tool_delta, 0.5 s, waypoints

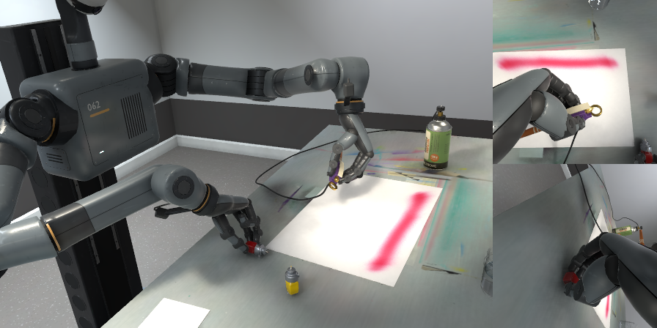R -46 523 778, 41 88 -24, 51 -1 86, 17, tips 16 31 123, 25 65 124, 6 65 124, -14 43 57. L 164 413 853, -63 74 -22, -77 -61 16, 9, tips 17 -34 123, 25 -59 125, 6 -60 124, -13 -56 121. Camera 545, -4 40 92, 100 9 0

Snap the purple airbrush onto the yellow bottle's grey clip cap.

R500500500500500500505t500497500i500503500m500503500r500500500 L500500500500500500491t504469485i499518492m500511495r500504499
